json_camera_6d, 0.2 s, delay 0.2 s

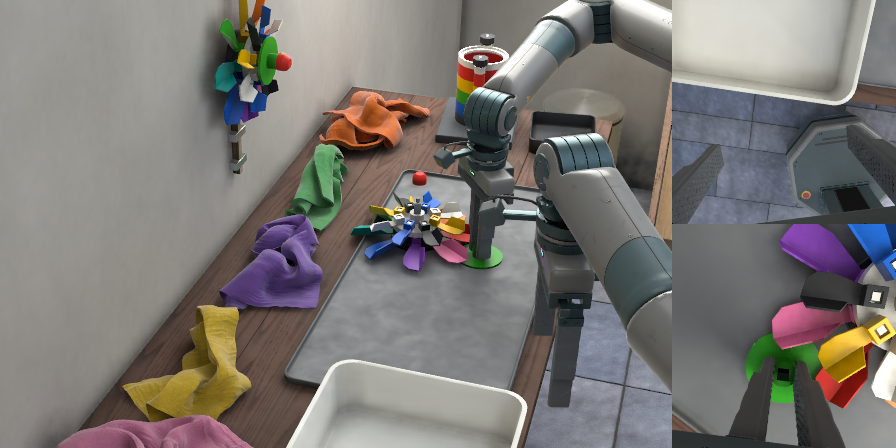R 251 41 1949, 0 86 51, -29 -49 82, 20. L 258 162 1342, 0 86 51, 3 -51 86, 128. Camera 1048, 0 -86 -51
{"right": {"position": [0.251, 0.041, 1.949], "rotation": [-0.956, 0.151, -0.253, -0.294, -0.489, 0.821], "gripper": 0.020}, "left": {"position": [0.258, 0.162, 1.342], "rotation": [-1.000, -0.014, 0.024, 0.028, -0.506, 0.862], "gripper": 0.128}}

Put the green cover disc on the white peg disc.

{"right": {"position": [0.271, 0.045, 1.938], "rotation": [-0.956, 0.152, -0.252, -0.294, -0.487, 0.823], "gripper": 0.000}, "left": {"position": [0.258, 0.162, 1.342], "rotation": [-1.000, -0.015, 0.024, 0.028, -0.506, 0.862], "gripper": 0.128}}
